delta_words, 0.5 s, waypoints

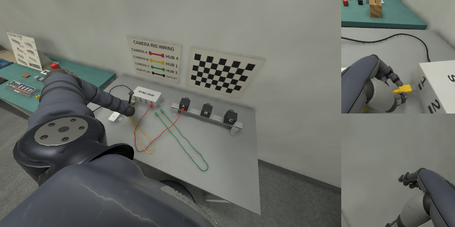R 525 239 111, 4 45 89, 91 -39 16, 96, tips 15 -12 123, 21 106 124, 4 106 125, -13 107 122, -28 104 102. L -298 650 590, 22 71 67, 95 1 -32, 4, tips 15 -32 124, 16 -58 125, 7 -45 62, -10 -43 55, -22 -42 51. Base. Head 34 53. Camera 694, 0 80 60, 100 0 0

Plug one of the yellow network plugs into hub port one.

R right 0 L right 3 away 11 cw 1 tipleft 1 close 4t502485495i503516494m500501500r500501500l501501501 E500500
